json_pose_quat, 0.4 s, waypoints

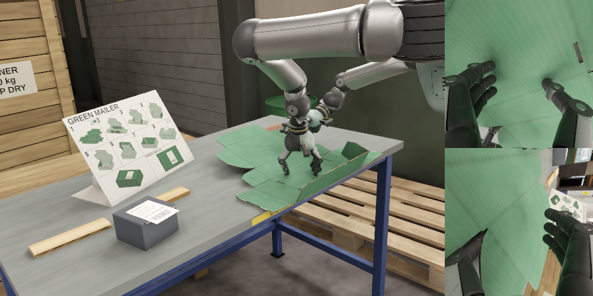R 683 -99 59, 12 88 -46, 7 46 89, 81, tips 0 -52 144, 23 46 147, 0 47 147, -23 46 147. L 537 29 23, 14 -19 -97, 63 77 -6, 70, tips 0 45 145, 23 -43 146, 0 -43 147, -23 -43 147. Base. Camera -277 969 541, 75 -58 -33, -63 -77 -8
{"right": {"position": [0.683, -0.099, 0.059], "rotation": [0.033, 0.059, 0.853, 0.517], "gripper": 0.081, "thumb": [0.000, -0.052, 0.144], "index": [0.023, 0.046, 0.147], "middle": [0.000, 0.047, 0.147], "ring": [-0.023, 0.046, 0.147]}, "left": {"position": [0.537, 0.029, 0.023], "rotation": [0.098, 0.331, 0.936, -0.069], "gripper": 0.070, "thumb": [0.000, 0.045, 0.145], "index": [0.023, -0.043, 0.146], "middle": [0.000, -0.043, 0.147], "ring": [-0.023, -0.043, 0.147]}, "base": [0.000, 0.000, 0.000]}

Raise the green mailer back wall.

{"right": {"position": [0.682, -0.093, 0.070], "rotation": [0.068, 0.012, 0.846, 0.529], "gripper": 0.085, "thumb": [0.000, -0.053, 0.145], "index": [0.023, 0.049, 0.147], "middle": [0.000, 0.050, 0.147], "ring": [-0.023, 0.049, 0.147]}, "left": {"position": [0.536, 0.030, 0.013], "rotation": [0.096, 0.332, 0.935, -0.073], "thumb": [0.000, 0.044, 0.145], "index": [0.023, -0.043, 0.147]}}
